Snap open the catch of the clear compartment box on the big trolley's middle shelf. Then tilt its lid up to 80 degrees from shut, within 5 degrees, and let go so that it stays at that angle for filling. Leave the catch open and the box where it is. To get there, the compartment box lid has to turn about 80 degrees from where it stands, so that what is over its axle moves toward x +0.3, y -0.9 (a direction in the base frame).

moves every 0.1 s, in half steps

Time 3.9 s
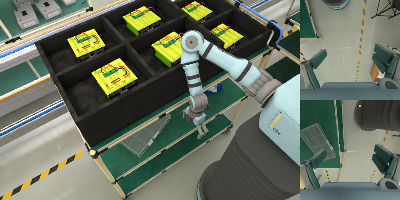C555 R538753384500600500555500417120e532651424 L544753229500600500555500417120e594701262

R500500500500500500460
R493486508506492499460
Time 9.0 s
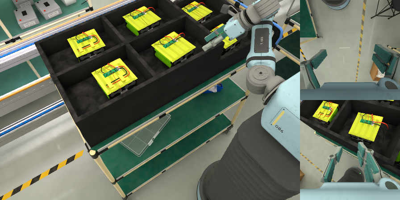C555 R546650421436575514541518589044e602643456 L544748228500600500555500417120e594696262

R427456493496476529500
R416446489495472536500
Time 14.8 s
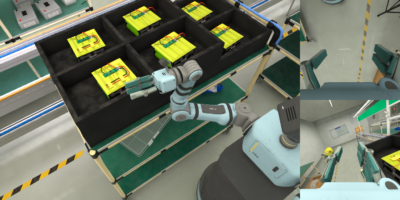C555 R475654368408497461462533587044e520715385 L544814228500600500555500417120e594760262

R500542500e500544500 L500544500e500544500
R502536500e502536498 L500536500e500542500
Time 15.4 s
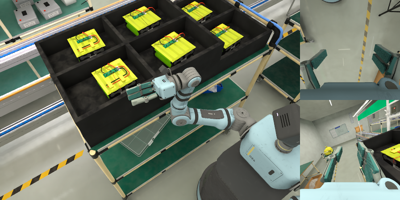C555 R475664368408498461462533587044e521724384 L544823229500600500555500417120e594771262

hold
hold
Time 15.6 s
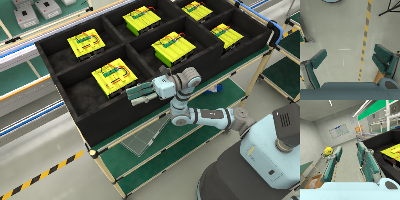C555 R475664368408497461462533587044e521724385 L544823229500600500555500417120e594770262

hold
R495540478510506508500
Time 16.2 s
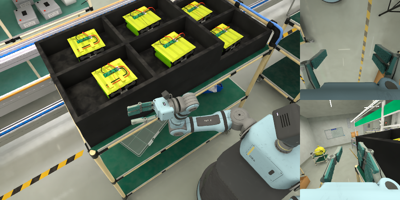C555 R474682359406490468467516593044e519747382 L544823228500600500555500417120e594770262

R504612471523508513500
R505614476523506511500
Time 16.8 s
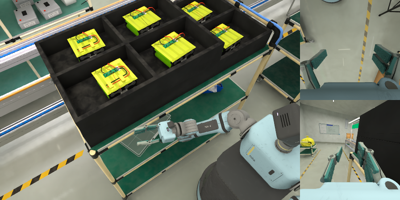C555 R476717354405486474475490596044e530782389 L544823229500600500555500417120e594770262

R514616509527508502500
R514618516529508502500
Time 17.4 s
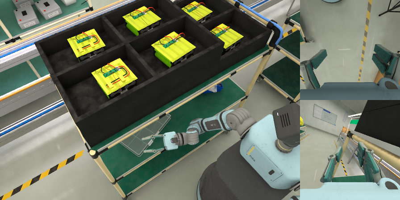C555 R481754360402491480486458589044e553801409 L544823229500600500555500417120e594770262

R513610540536512498500
R514610544538510498500
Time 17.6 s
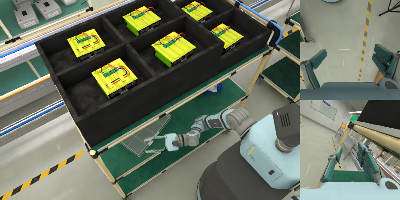C555 R482765364402493483489446584044e562803416 L544823229500600500555500417120e594770262

R514604544541508499500
R514602546541508499500
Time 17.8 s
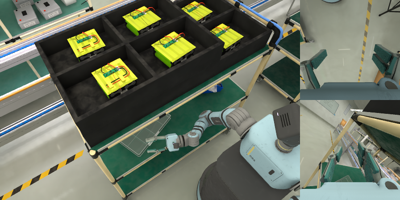C555 R484776369401496484491435575044e569802423 L544823229500600500555500417120e594770262

R514598548541506499500
R514592548539504500500
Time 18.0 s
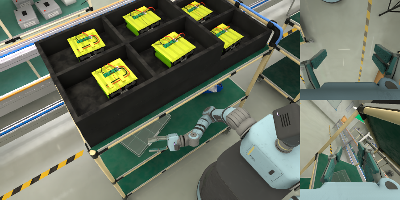C555 R485784373401497485492427568044e575801429 L544823229500600500555500417120e594770262

R515590550539502500500
R517586552539498500500
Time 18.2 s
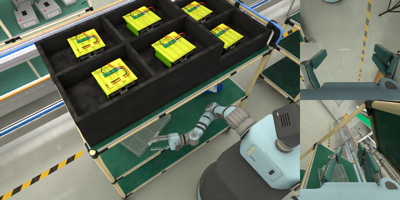C555 R487795379401499485493416554044e580798434 L544823229500600500555500417120e594770262

R517582552538496498500
R519578551538496498500
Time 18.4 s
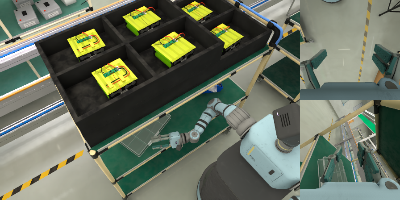C555 R489804384401502483491409542044e582794439 L544823229500600500555500417120e594770262

R520578555541494499500
R520574555539490500500
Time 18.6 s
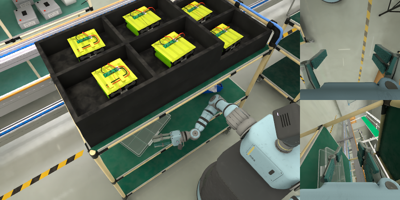C555 R491810389402504481491405531044e585790443 L544823229500600500555500417120e594770262

R520572555536488498500
R522568557536486498500
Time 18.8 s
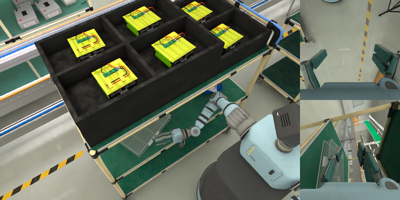C555 R494819396403507476489402514044e586786446 L544823229500600500555500417120e594770262

R522564557536486496500
R520554553532486495500
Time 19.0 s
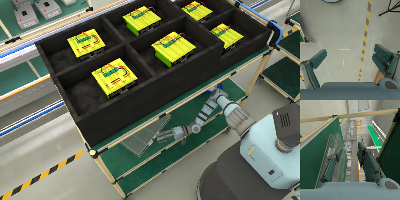C555 R495824400404511473488401504044e586782449 L544823229500600500555500417120e594770262

R516546546526488497500
R512536536520490498500
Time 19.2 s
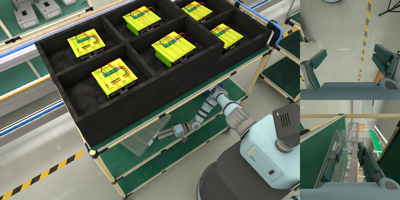C555 R498830406406515468487401492044e585779451 L544823229500600500555500417120e594770262

R508524527514492497500
R505514515508496498500
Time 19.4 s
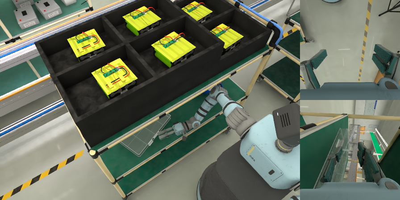C555 R498832408408517466486402487044e585778451 L544823229500600500555500417120e594770262

hold
hold
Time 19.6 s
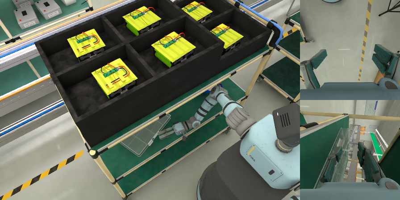C555 R499832409407518467486402487044e585778451 L544823229500600500555500417120e594770262

hold
R485518499500500500487
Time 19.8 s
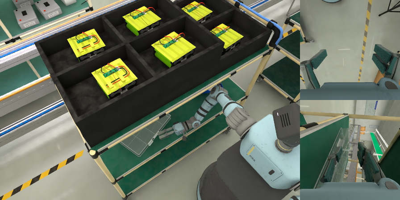C555 R498833408407518467486402487044e585778451 L544823229500600500555500417120e594770262

R471540498
R465550497
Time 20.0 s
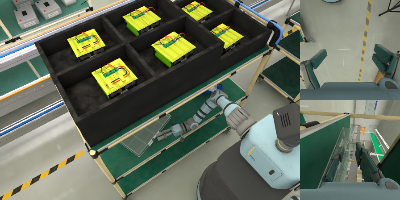C555 R495837408407517466487402487031e586784448 L544823229500600500555500417120e594770262

R467550499
R464540495
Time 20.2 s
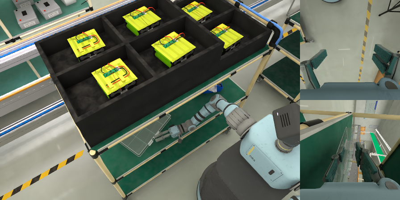C555 R491842408407517466487402487031e586790443 L544823229500600500555500417120e594770262

R466524493
R470512494
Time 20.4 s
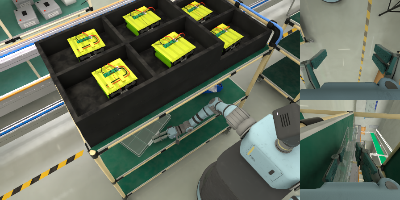C555 R488844407407517466487402487031e584793440 L544823229500600500555500417120e594770262

R479506496
R489502498
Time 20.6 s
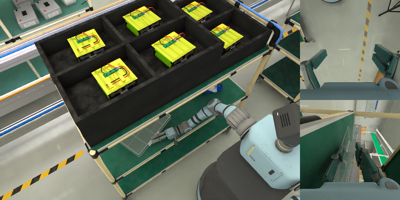C555 R486845407407517466486402487031e582794439 L544823229500600500555500417120e594770262

hold
hold
R500500500500500500482
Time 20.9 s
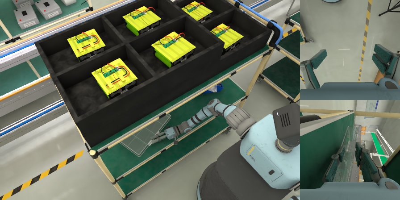C555 R486845407407518467486402487031e582795438 L544823229500600500555500417120e594770262

hold
hold
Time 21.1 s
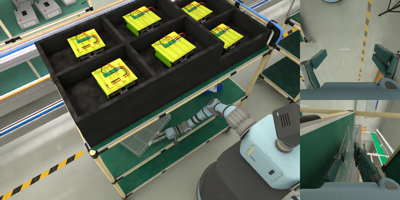C555 R486845407407517467486402487022e582795438 L544823229500600500555500417120e594770262

hold
R500500500500500498500
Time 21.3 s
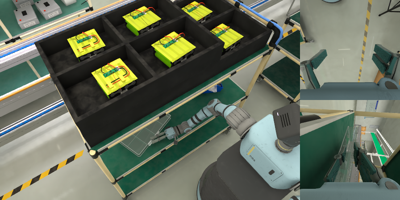C555 R485845407407517467486402487021e582795438 L544823229500600500555500417120e594770262

R500498500491500488500
R502496500485500477490
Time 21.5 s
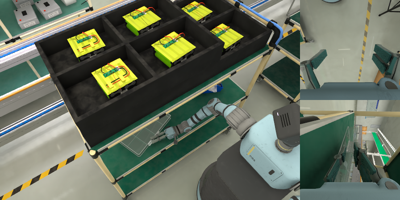C555 R485845407408520466482402491021e582794439 L544823229500600500555500417120e594770262

R502494500479500470500
R502492498479500468500
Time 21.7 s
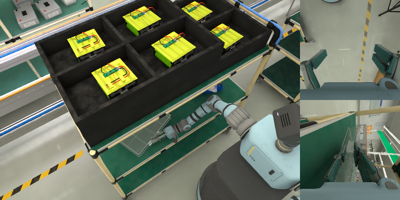C555 R486844407410526465473404496021e580790442 L544823229500600500555500417120e594770262

R502492498479498470500
R502492498477498468500
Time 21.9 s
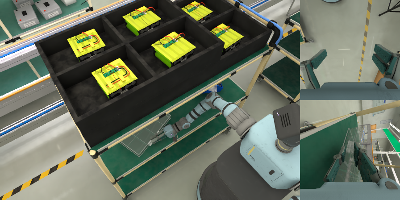C555 R486843407413532463464407503022e578786445 L544823229500600500555500417120e594770262

R501492496477498468500
R501492496479498470510
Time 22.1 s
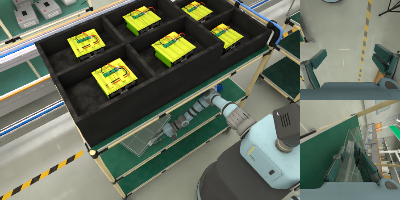C555 R486842407418540459452413512025e576781448 L544823229500600500555500417120e594770262

R502494498488500480500
hold
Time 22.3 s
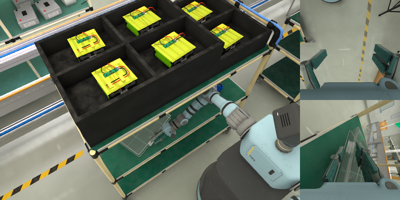C555 R486842407420543458447416515033e573778449 L544823229500600500555500417120e594770262

R500498498500500498500
R500500500500498502500
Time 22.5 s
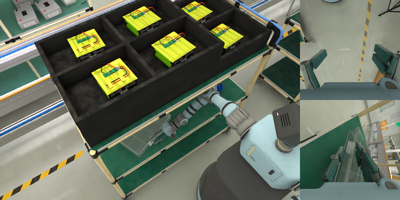C555 R486842406420543458447417516033e573777450 L544823229500600500555500417120e594770262

R500500500506498511500
R502502500515500521500
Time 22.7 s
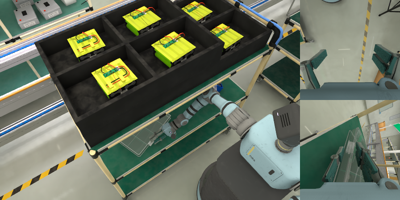C555 R486842406419541459451414512033e574778449 L544823229500600500555500417120e594770262

R502502500518500527500
R502504500520500528500
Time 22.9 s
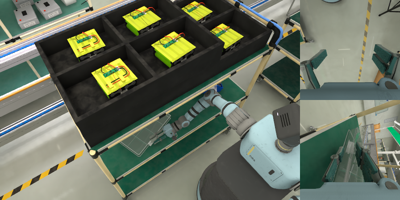C555 R486842406415535461459409506033e576782448 L544823229500600500555500417120e594770262

R500504500520500528500
R500504500520500528500
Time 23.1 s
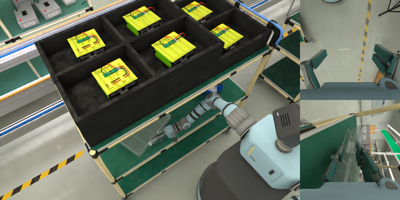C555 R486843406411529464469405499033e579786445 L544823229500600500555500417120e594770262

R500504500520500526500
R500504500518500525500
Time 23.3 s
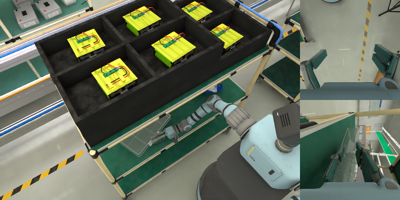C555 R486843406409523466478403492033e581790443 L544823229500600500555500417120e594770262

R500502500512500516500
hold
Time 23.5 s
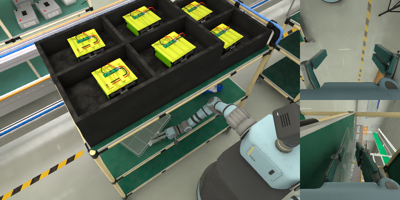C555 R486844406408520466483402489033e582792440 L544823229500600500555500417120e594770262

hold
R500500500500500500478
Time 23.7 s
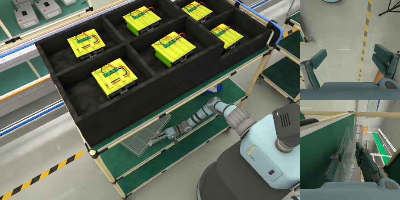C555 R486844406408520466483402488033e582792440 L544823229500600500555500417120e594770262

hold
hold
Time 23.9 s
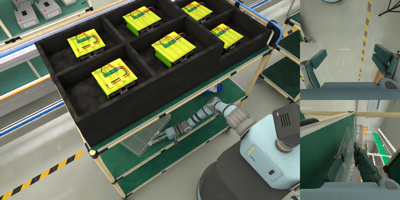C555 R486844406408520466483402488021e582793440 L544823229500600500555500417120e594770262

hold
R500500500498500498500
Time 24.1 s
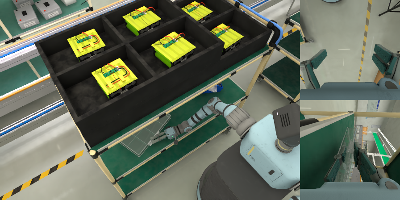C555 R486844406408520466483402489021e582793440 L544823229500600500555500417120e594770262

R500498500492500490500
R500494500485500479500
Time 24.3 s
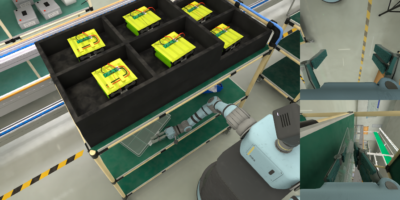C555 R486843406409523466478403493021e582792441 L544823229500600500555500417120e594770262

R500492500480500472500
R500492500479500470500
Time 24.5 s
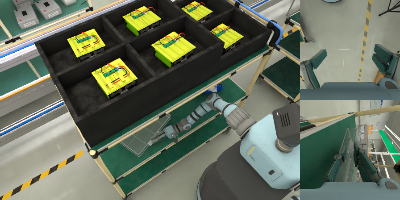C555 R486843406411529464468405501021e580788444 L544823229500600500555500417120e594770262

R500494500479498470500
R500494498482498473515
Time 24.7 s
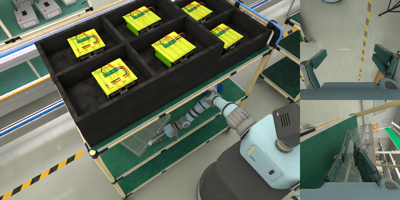C555 R486842406415535461459409508020e577783447 L544823229500600500555500417120e594770262

R498496498490498482500
hold
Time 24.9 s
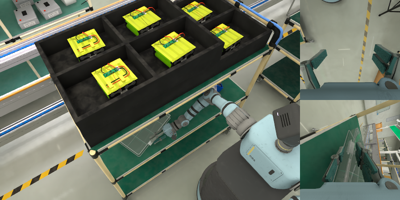C555 R486842406417539460454412510032e575780448 L544823229500600500555500417120e594770262

R500500500500500500500
hold
